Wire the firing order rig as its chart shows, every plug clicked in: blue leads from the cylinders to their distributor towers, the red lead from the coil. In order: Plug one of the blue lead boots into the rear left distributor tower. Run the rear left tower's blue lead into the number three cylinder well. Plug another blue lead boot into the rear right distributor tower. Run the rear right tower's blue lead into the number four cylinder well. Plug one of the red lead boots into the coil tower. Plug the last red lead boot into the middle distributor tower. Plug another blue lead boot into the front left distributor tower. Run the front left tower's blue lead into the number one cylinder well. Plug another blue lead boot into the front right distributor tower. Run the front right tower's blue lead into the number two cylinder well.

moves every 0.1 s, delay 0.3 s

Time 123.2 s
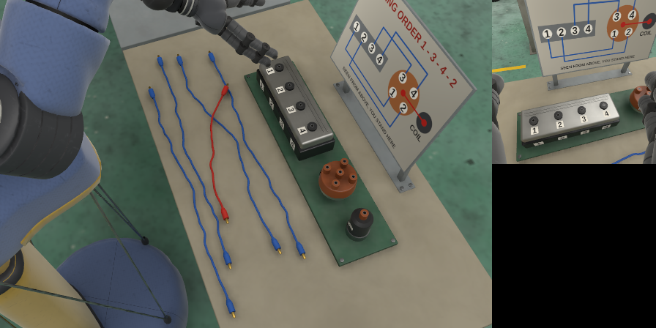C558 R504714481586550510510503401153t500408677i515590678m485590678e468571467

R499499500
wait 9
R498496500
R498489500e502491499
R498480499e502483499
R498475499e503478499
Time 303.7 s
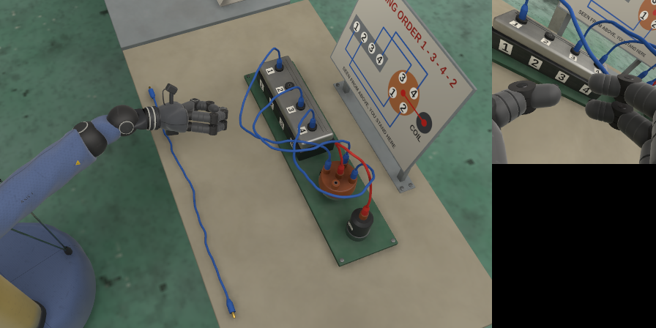C558 R478768455589532532544454423026t500475659i515523660m485523660e334739339

R503500452487493507500e498464467
R502501453488491509500e490475478
R502503455488490511500e494481483
R502506455488489512500e503484487
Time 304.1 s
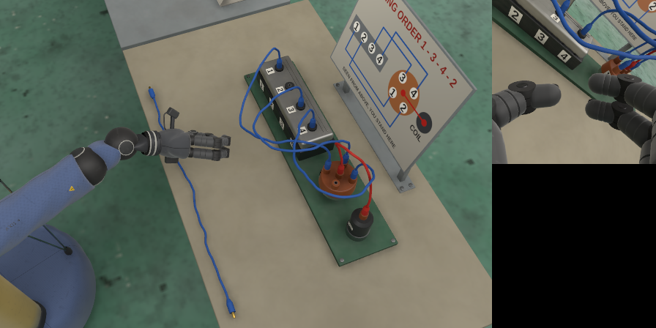C558 R479768431584545530553442437026t500475659i515523660m485523660e338720317

R503508456489489513500e510489492
R504510457489489513500e516495497
R504509458488489513500e522500501
R504509458488489513500e526503504
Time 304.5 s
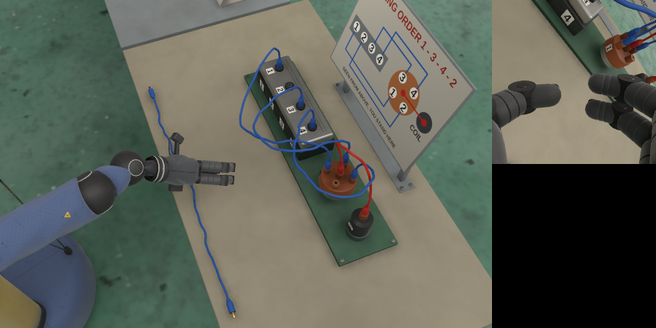C558 R480770411572562531569441457026t500475659i515523660m485523660e333711310

R503509458489490513500e530505507
R503510459488490513500e537500505
R504510459488489513500e545482493
R504510459488489513500e550467485
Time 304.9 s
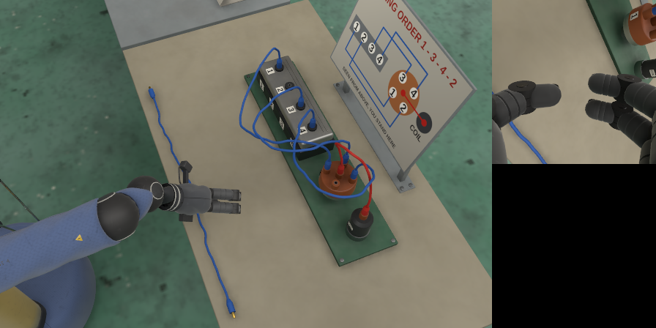C558 R481775391555578530584450479026t500475659i515523660m485523660e339711310

R504510459488489514500
R503510460488489513500
R503510460488489513500
R503511461488490513500e550463495
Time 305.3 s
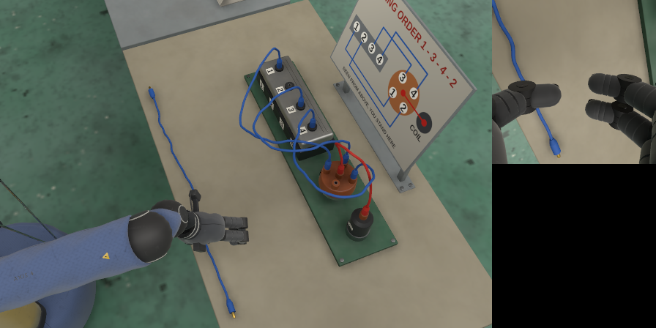C558 R482780371535591523593464500026t500475659i515523660m485523660e353705307

R503513464489491511500e547465498
R502516468490491510500
R501517477493493507500
R501516485495496505500
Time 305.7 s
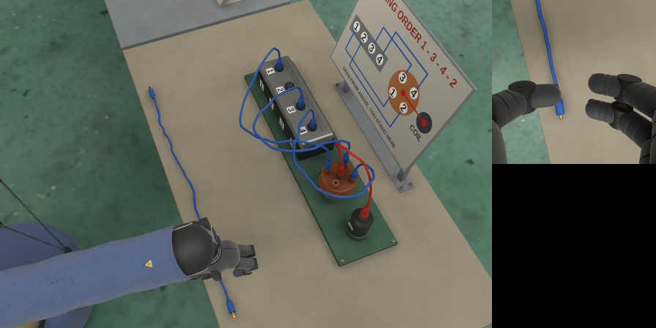C558 R483786353514598511597484520026t500475659i515523660m485523660e371689302

R500513493
R499509499
R498504501499500500500
hold
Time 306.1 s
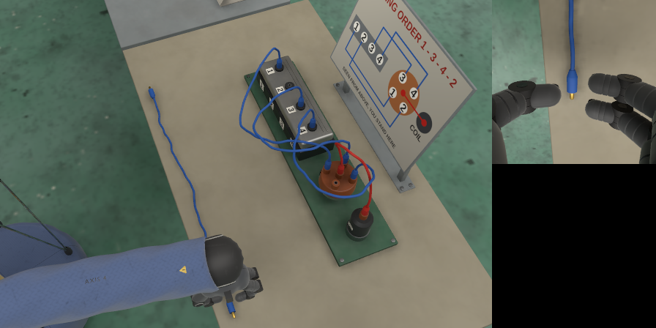C558 R483794341502600502595497531026t500475659i515523660m485523660e383682303

R500498501
hold
hold
hold
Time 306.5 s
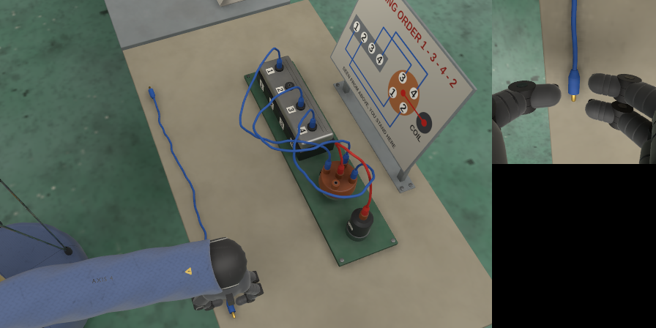C558 R483796340501600501595498531026t500475659i515523660m485523660e384683304

R499498502
hold
R499499502
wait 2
R499503501500499499500t500502500i500498500m500498500
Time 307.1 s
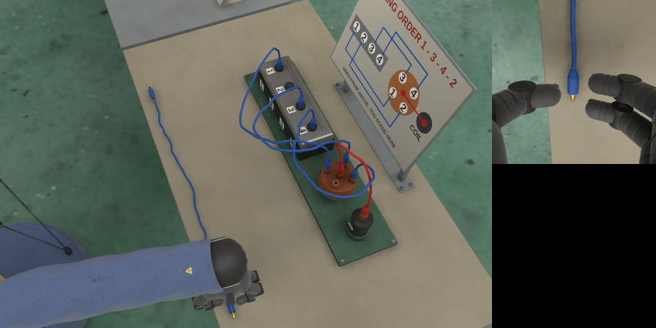C558 R484796341501600501595498531026t500475659i515523660m485523660e384683304

R499508501499498499500t500502499i500498499m500498499
R499514501499498500500t500502500i500498500m500498500
R499518501499498500500t500503499i500498499m500497499
R499518501t500499500i500500501m500500501
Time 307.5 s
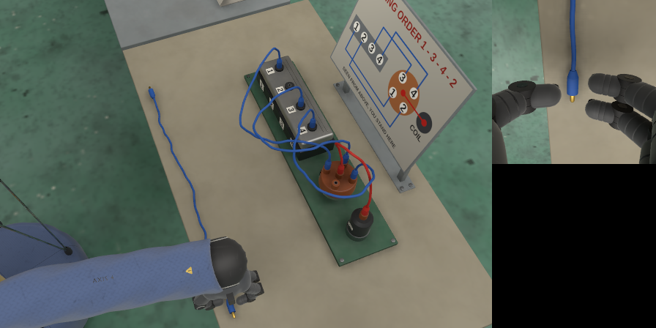C558 R484797341502600501595498532025t500476659i515523660m485523660e384683304

R499515501t500499500
R499511501m500501500
R499506501
R499502501
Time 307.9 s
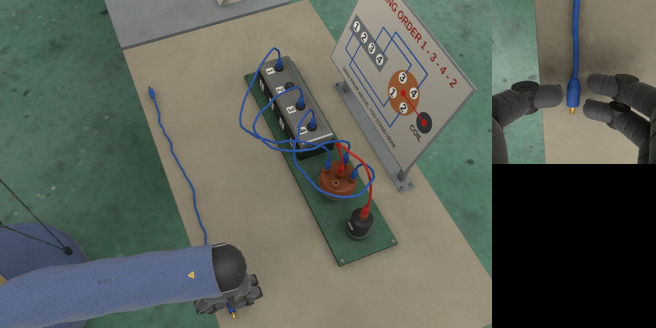C558 R484805341502600500594498534020t500478658i515521660m485521660e385687306

Rt500500501
hold
hold
Rt500504501i500495500m500495500
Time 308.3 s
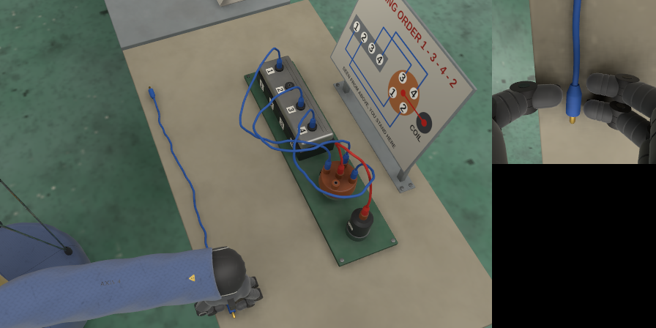C558 R484808341502600500594498534022t500477658i515521660m485521660e385688307

hold
Rt500504501i500495500
Rt500503501i500496500m500495500
Ri500496500m500499500
Rt500497501i500496501m500501500
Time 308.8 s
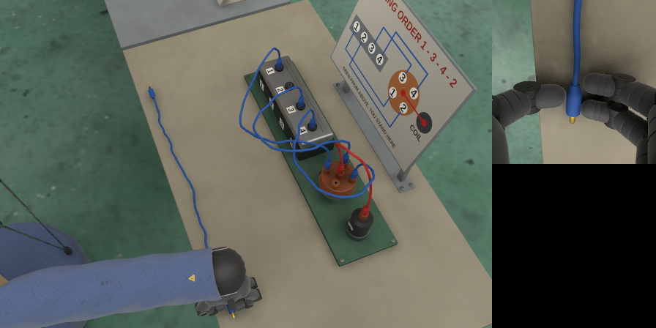C558 R483808340502600500594498534014t500481658i515517660m485518660e385688307

Ri500496501
Rt500501499i500499499m500497499
Rt500509496i500494496m500492496
Rt500515493i500490494m500487494
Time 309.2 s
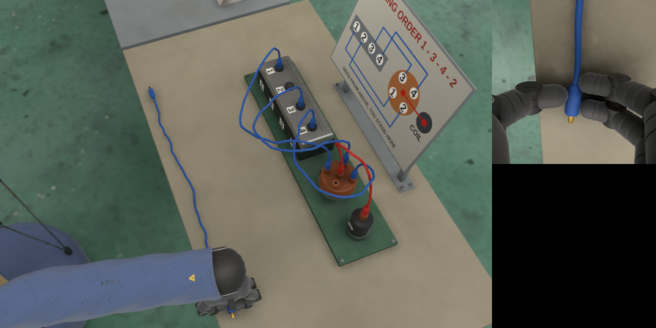C558 R484808341502600500594498534012t500481658i515514660m485517660e385688307

R499498501t500516491i500488493m500486493
R499494501t500515492
R500487503502501499500t500515492i500487494
R503480505504502499500
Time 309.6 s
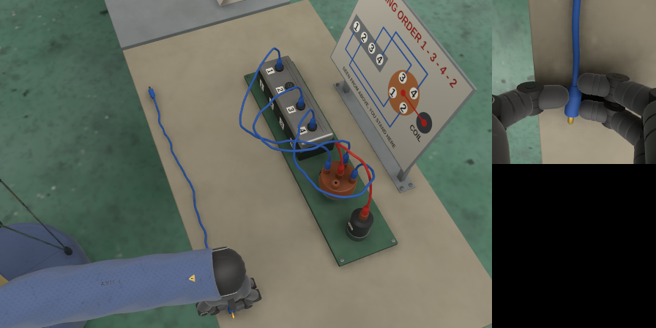C558 R484809341502600500594498534008t500484657i515512659m485515659e385688307

R506476508507504498500m500486493e498502500
R510474513510506497500
R513473516513508496500
R516473519515509496500
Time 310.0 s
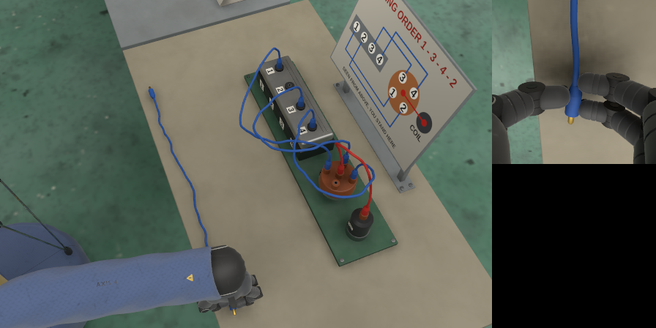C558 R485804341503600502594496533007t500485657i515513659m485515659e384687306

R517475520516510495500
R518476520517510495500
R518477521517510495500
R519478522517509495500
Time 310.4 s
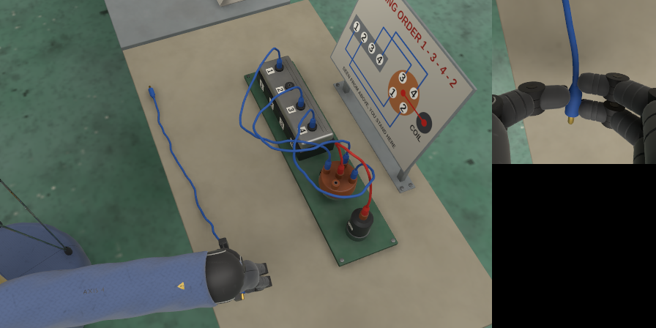C558 R492792350511597522597485518007t500485657i515513660m485515659e380689306

R519478522517510495500
R519478522517510495500
R518478522517510494500
R518478522517510494500
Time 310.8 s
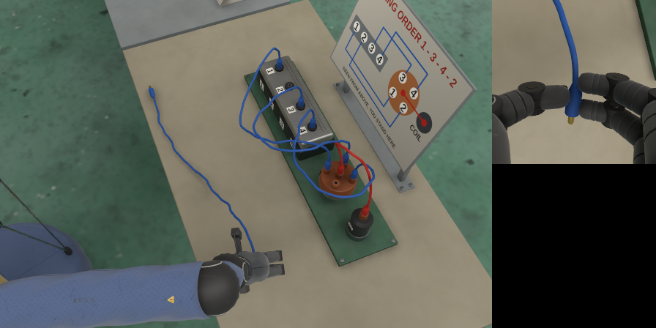C558 R501782359522588543597476499007t500485657i515513660m485515659e375696308

R518479522516510495500
R519479523516510495500e495531524
R519481524517510494500
R520484524517510494500
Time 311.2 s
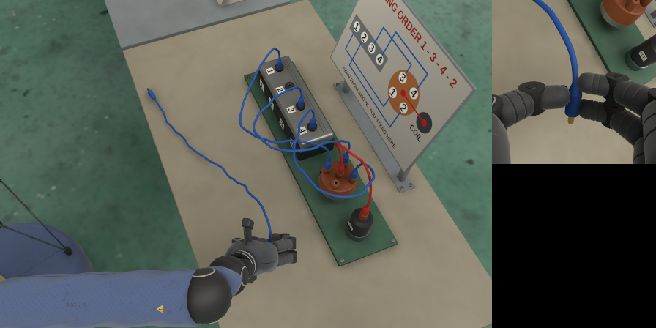C558 R510773369536573558593472478007t500485657i515513660m485515659e371707314

R521488525517510494500
R521493526517511495500
R522496527516511495500
R522498528516510494500
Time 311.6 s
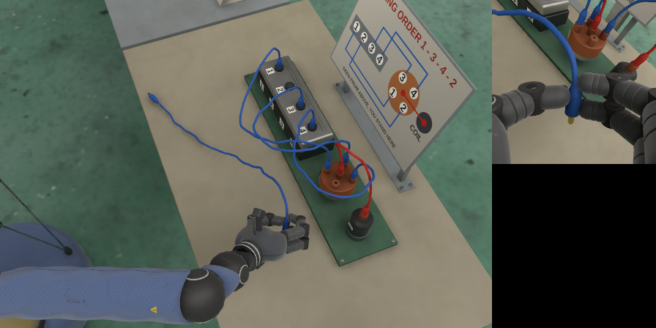C558 R520765379550555567586473457007t500485657i515512660m485515660e368720324

R523500529516510494500
R523500529516511495500
R523499529516511495500
R523499529516511494500
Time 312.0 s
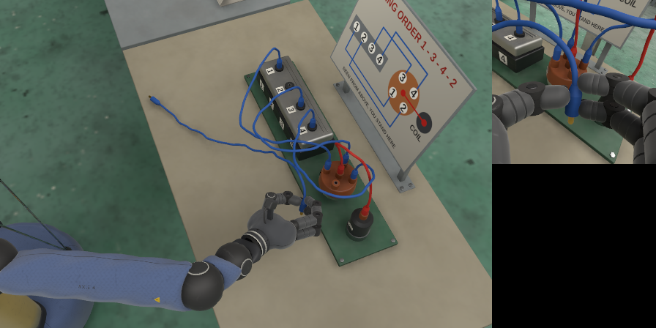C558 R530764391563534570577480439007t500485657i515512660m485515660e367734340

R523501529515510495500
R523504527513509496500
R521506524510507496500
R518508520507505497500
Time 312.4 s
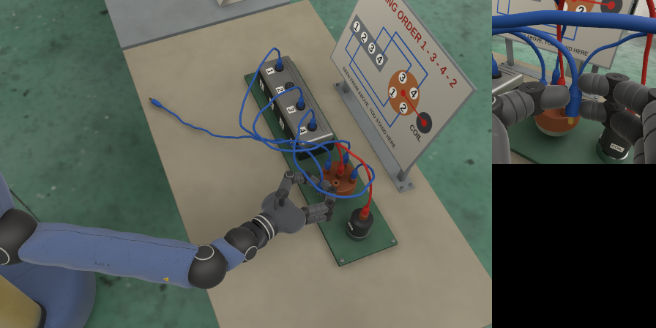C558 R541763403575512565566491425007t500485657i515513660m485515660e368746361

R513507514504503499500
R508506509501502500500
R504504505
Rt500514492m500486493
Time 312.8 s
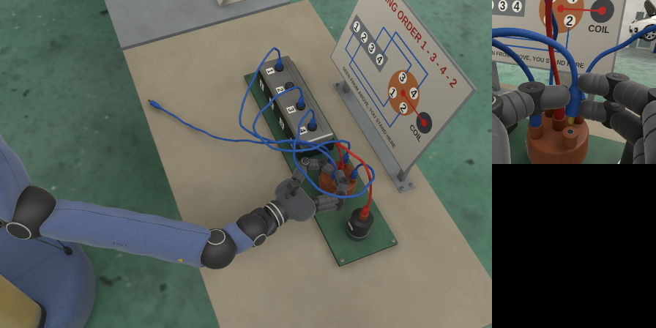C558 R551766412581500559559500419007t500485657i515513660m485515660e373752378

Rt500511495i500490495m500489495
hold
hold
hold
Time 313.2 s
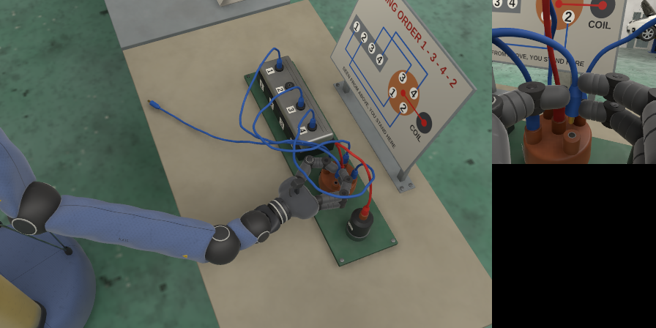C558 R553768413581500558558500419007t500485657i515513660m485515660e375752381

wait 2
R497501499499500499500
R496504498497500498500
R495505498497500498500
R496505498497500498500
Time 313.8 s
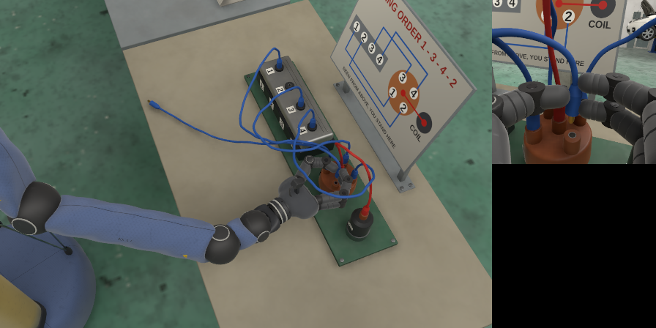C558 R553768414581500558558500419007t500485657i515513660m485515660e375752381

R499505500
R502505503
R502503503
R500502502
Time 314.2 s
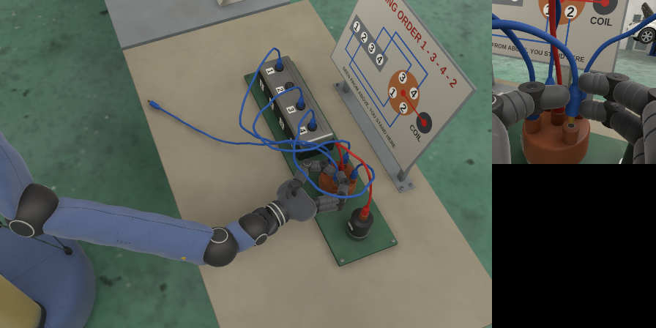C558 R551771413581501558558495419007t500485657i515513660m485515660e374752379

R499502501
R499505501
Rt500513493i500488493m500487493
Rt500514492i500487493m500485493
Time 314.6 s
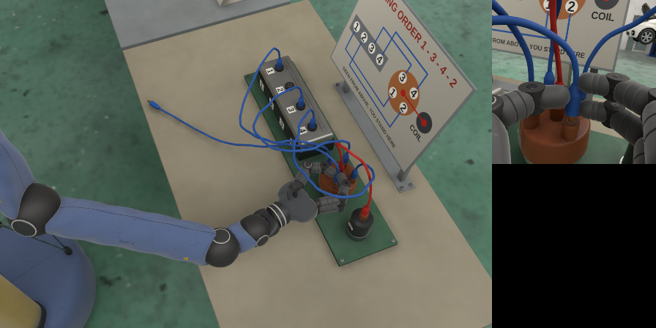C558 R552773413581501558558494419007t500485657i515513660m485515660e375752380

Rt500516491i500485492m500484492
hold
hold
hold
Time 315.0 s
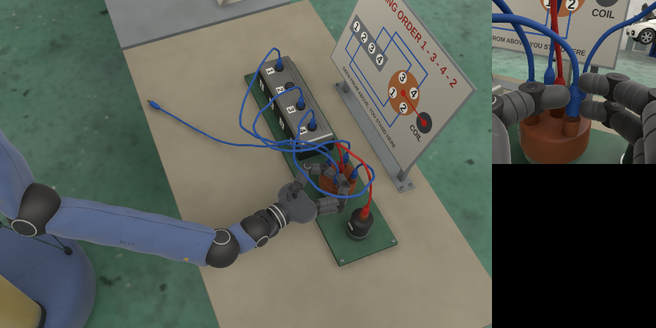C558 R552774413581500558558494419007t500485657i515513660m485515660e375752380

hold
hold
Rt500514492i500487493m500486493
Rt500507496i500495496m500493496
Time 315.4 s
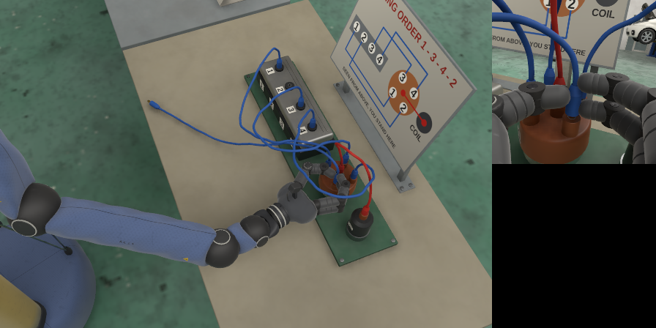C558 R552774413581501558558494419007t500485657i515513660m485515660e375752380

Rt500499500i500502499m500500499
R499500501t500497502i500504500m500502500
Rt500497502i500504500
Rt500497501m500501499
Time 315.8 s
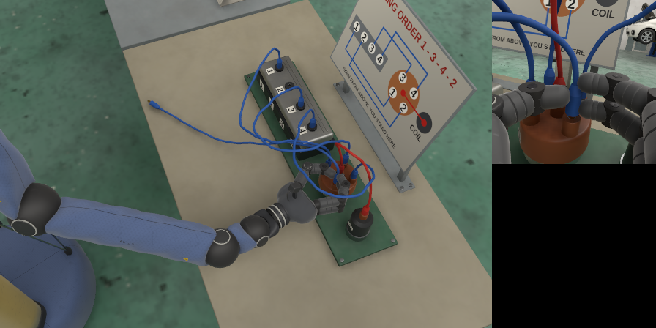C558 R552775413581501558558494419007t500485657i515513660m485515660e375752380

R500496500502500501500
R500492500504500503500t500501500i500499500m500499500
R499491500504500503500t500501500i500495500m500495500
R499494500
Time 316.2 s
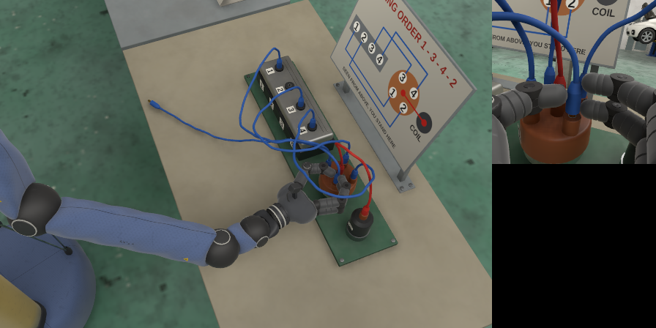C558 R552775413581501558558494419014t500481659i515517660m485518660e375752380

Ri500495500m500500499
Ri500495500m500501500
Ri500495500
Rt500501499i500500499
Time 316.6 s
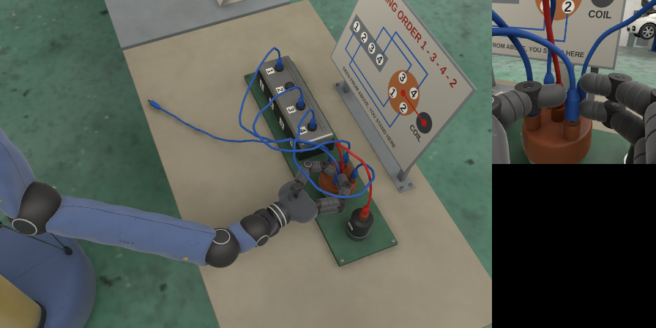C558 R552773413581501558558500419012t500481659i515514660m485516661e375752380

Rt500507496i500496497m500494497
Rt500510495i500494496m500492496
R499499501
R499501500
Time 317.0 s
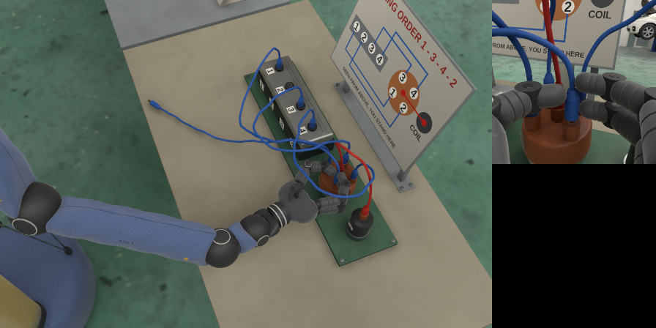C558 R552773413581501558558500419010t500481659i515510661m485517660e375752380

R499504500t500508496i500494497m500493497
R499506501t500509496i500493497m500492497
R499508501t500511494i500492496m500490496
R499509500t500513493i500491495m500489495
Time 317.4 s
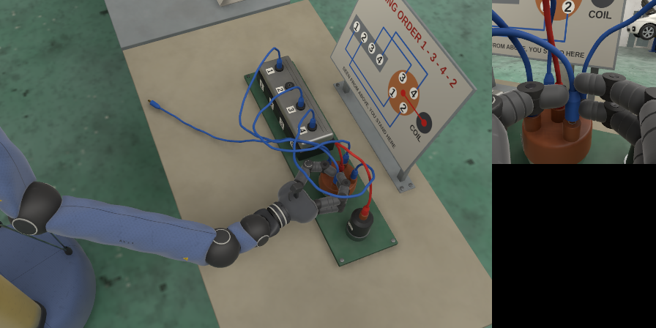C558 R552773413581501558558500419007t500483658i515509659m485515660e375752380

R499509500t500514492i500489494m500487494
Rt500516491i500489494m500485493
R499502500t500517490i500488493m500484492
R499497500
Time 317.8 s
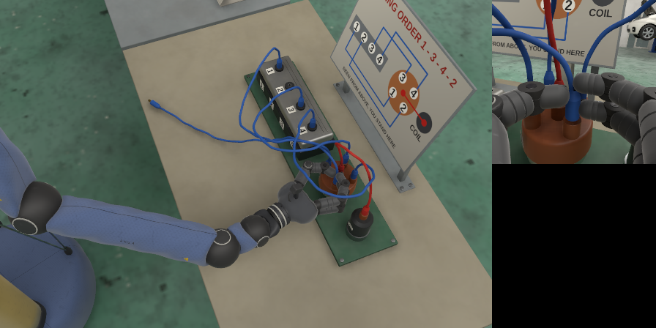C558 R552774413581500558558500419005t500484658i515508659m485515660e376751380

R499496500i500488493
R499496500
hold
hold
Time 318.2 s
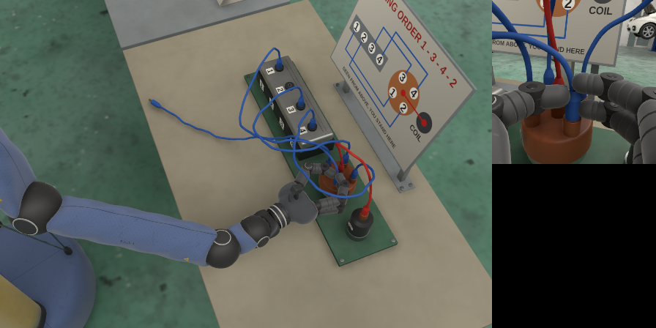C558 R553775413581501558558500419004t500485658i515507659m485515660e376752380

hold
Rt500510494i500496496m500491495
Rt500499499i500508499m500501498
Rt500491502i500515501m500507500
Rt500490502i500514501m500508500
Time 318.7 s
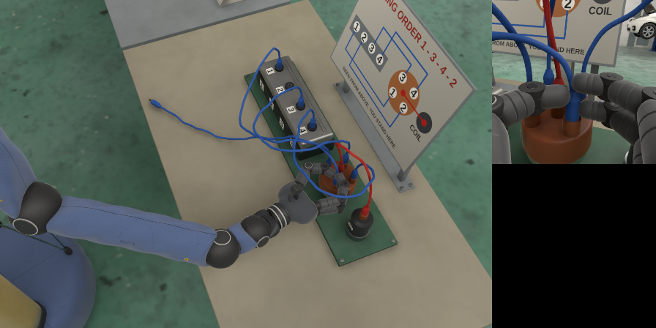C558 R553775413581501558558500419004t500485658i515507659m485515660e375752380

Rt500492501m500507501
Rt500497499i500504500m500503500
Rt500500499
Re506500506
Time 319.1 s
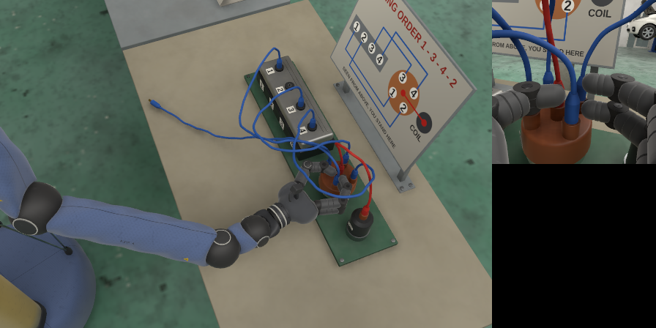C558 R553774413581500558558500419020t500478659i515520660m485520660e375752380

Re508502516
Re511503524
Re512502527
Re514501527
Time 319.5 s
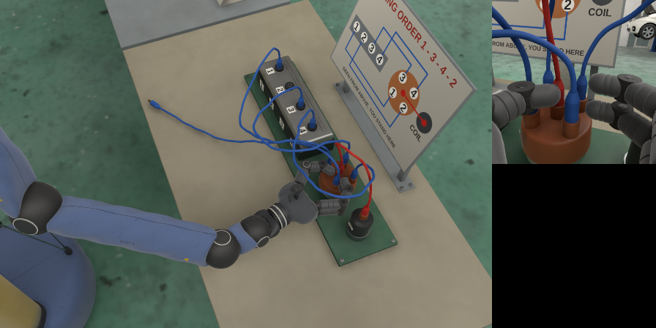C558 R553774413581501558558500419026t500475658i515523660m485523660e376752381

Re515500527
R499498500e515499526
Re516498526
Re517497525
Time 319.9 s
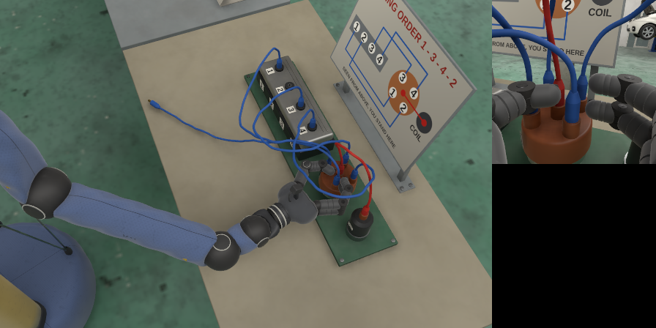C558 R553774413582501558558500418026t500475658i515524660m485523660e379754393

Re518495524
R499498500e519494523
Re519493522
R498498499e515494516
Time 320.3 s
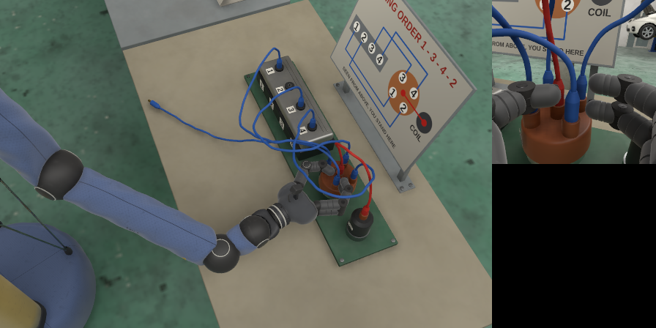C558 R553774413582500558558500418026t500475658i515524660m485523660e383754405

R495496497e505498502
R489496493e494502492
R481494487e489505491
R474493481e481507486
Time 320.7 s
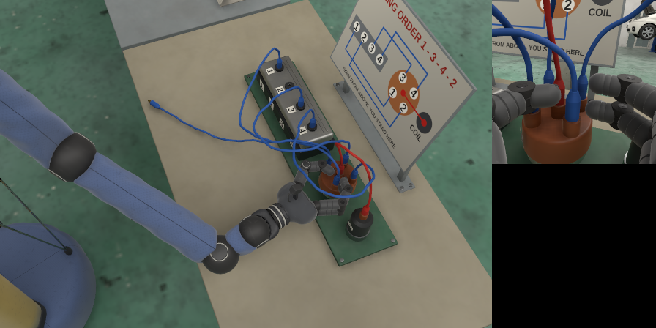C558 R552774413582500558558500418026t500475658i515524660m485523660e389752415

R467493476e471510478
R462493473500501501500e467511483
R459492472500504503500e461512488
R460490474500506505500e455512492
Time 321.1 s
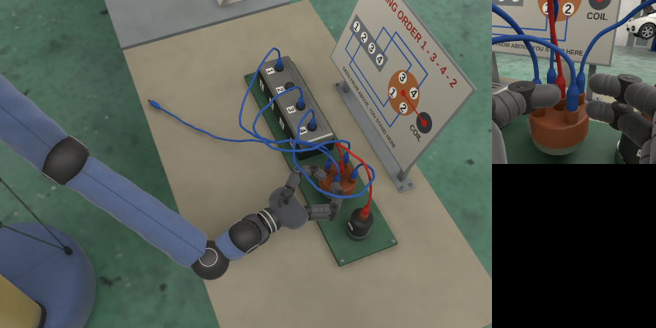C558 R545772408582501558558500418026t500475658i515524660m485523660e382755413

R461489477499509507500e456511504
R464489482499512509500e461509521
R466490493499514511500e465507534
R468492506498514512500e467506544
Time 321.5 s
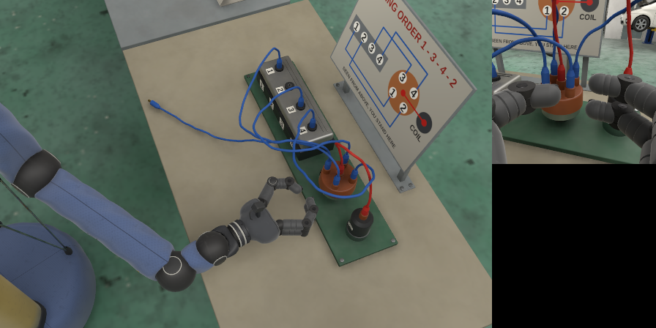C558 R530769397584505554554502416026t500475658i515524660m485523660e364761408

R470494518498515513500i500499500e469503554
R471496527498515513500e470499563
R471496533498515512500e472494570
R471497535498515512500e473489575
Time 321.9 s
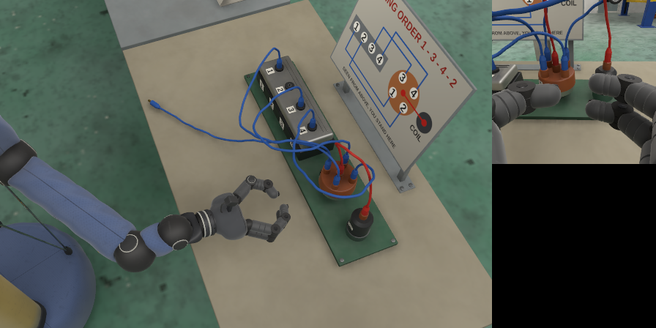C558 R513765392591522536536507407026t500475658i515524660m485523660e346764421

R472498535498515513500e475483579
R474498532498514512500e479479576
R479498528498512510500e483478565
R482499523499510509500e487479553
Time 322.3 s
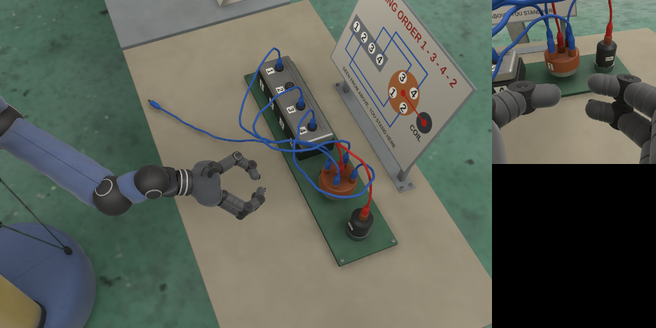C558 R501765404590540515513509401026t500475658i515523660m485523660e333762449

R483499521499510509500e491477550
R484499520498510508500e500470559
R483499520498509508500e511461570
R483500521499509508500e516460566
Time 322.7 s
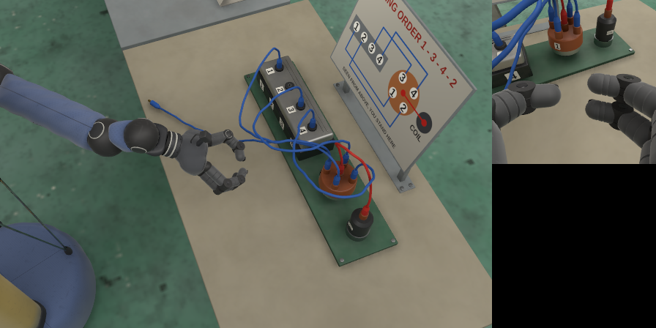C558 R492764416585553499495507400026t500475658i515523660m485523660e324754475

R482500523499510509500e516462555
R480499525498511511500
R478499528499511512500
R474502533501511513500
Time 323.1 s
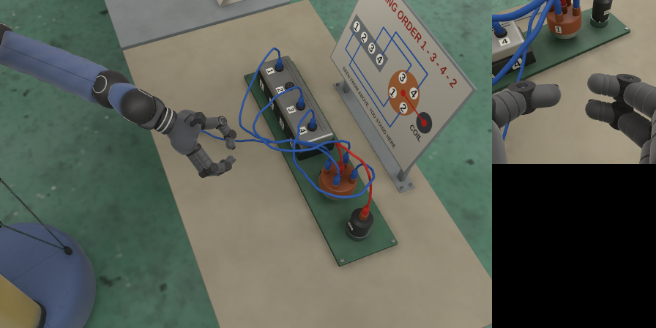C558 R485764424578562488481505402026t500475658i515523660m485523660e325740501

R471504537502511515500
R469507540504510515500
R468510541507509515500
R468514540508508514500
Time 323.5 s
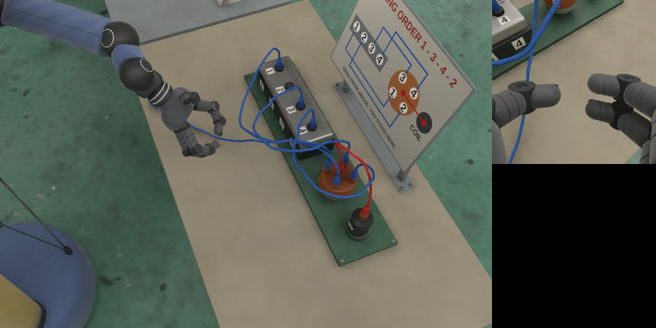C558 R475765436565572477466501406026t500475658i515523660m485523660e328724520

R468516540508508514500e511458528
R467516540508508514500
R467516540509508514500
R468517540509507514500
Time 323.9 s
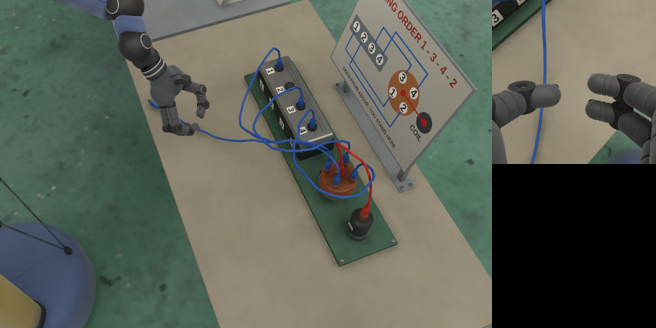C558 R460770453547585477454501411026t500475658i515523660m485523660e330705536

R468516540509507514500
R468516540508507514500
R468517539508507513500e515470513
R470519536508507512500e524457517
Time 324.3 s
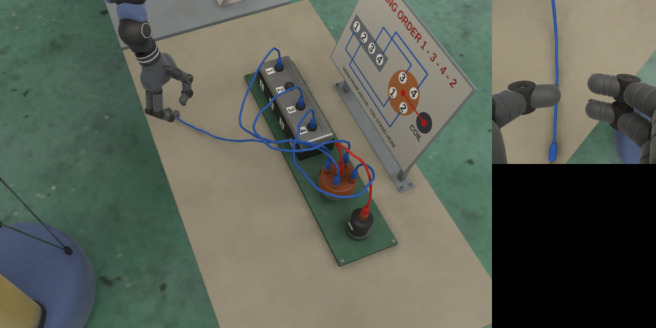C558 R446778471528595483443502418026t500475658i515523660m485523660e332691545

R473520532508506511500e533449518
R480521525506504509500e526468510
R486519517504503506500
R491515508
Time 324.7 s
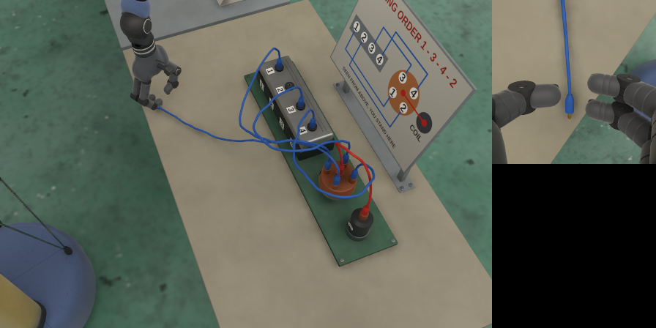C558 R432786487509599492434500424026t500475658i515523660m485523660e336676551

R496510503
R498504500501500501500
hold
R500499499
